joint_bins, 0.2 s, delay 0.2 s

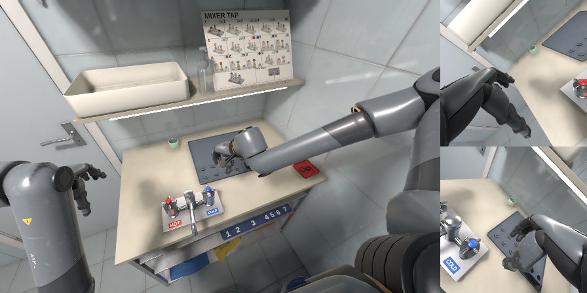R joints 102 77 -125 132 34 -37 88, 519 -140 203, 0 0 -100, 95 31 0, 50, tips 16 13 123, 27 80 124, 6 80 124, -13 40 66. L joints 11 8 2 138 7 -112 7, 468 267 272, 0 0 -100, -100 0 0, 96, tips 17 13 122, 29 -106 123, 6 -107 125, -18 -107 121. Torso joints 761. Base. Camera 130 -22 682, 71 -19 -68, -26 -96 0

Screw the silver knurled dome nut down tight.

done
